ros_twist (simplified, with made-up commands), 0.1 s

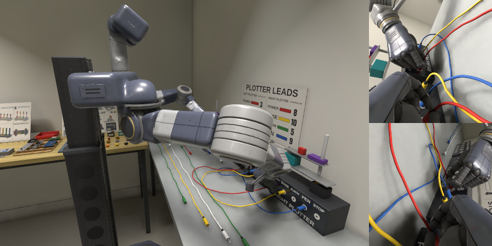R 545 -227 40, 55 -1 -84, -1 100 -2, 0, tips 19 38 103, 20 52 106, 7 45 63, -10 42 56, -22 41 51. L 539 -76 45, 51 -15 -85, 0 98 -18, 0, tips 20 -33 108, 19 -54 106, 6 -43 66, -10 -41 59, -21 -40 53. Base. Camera 39 -736 486, 29 92 -27, 95 -30 -1

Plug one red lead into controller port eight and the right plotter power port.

right_twist: {linear: {x: 0.000, y: 0.000, z: 0.000}, angular: {x: 0.00, y: 0.00, z: 0.00}}
right_gripper: {position: 0.000}
right_thumb: {thumb_x: 0.000, thumb_y: 0.000, thumb_z: 0.000}
right_index: {index_x: 0.000, index_y: 0.000, index_z: 0.000}
right_middle: {middle_x: 0.000, middle_y: 0.000, middle_z: 0.000}
right_ring: {ring_x: 0.000, ring_y: 0.000, ring_z: 0.000}
right_little: {little_x: 0.000, little_y: 0.000, little_z: 0.000}
left_twist: {linear: {x: -0.028, y: -0.001, z: 0.000}, angular: {x: 0.00, y: 0.00, z: 0.00}}
left_gripper: {position: 0.001}
left_thumb: {thumb_x: 0.001, thumb_y: 0.077, thumb_z: 0.038}
left_index: {index_x: -0.009, index_y: -0.057, index_z: 0.028}
left_middle: {middle_x: 0.001, middle_y: 0.000, middle_z: 0.012}
left_ring: {ring_x: 0.002, ring_y: 0.009, ring_z: 0.009}
left_little: {little_x: 0.000, little_y: 0.000, little_z: 0.000}
cmd_vel: {linear: {x: 0.000, y: 0.000}, angular: {z: 0.00}}
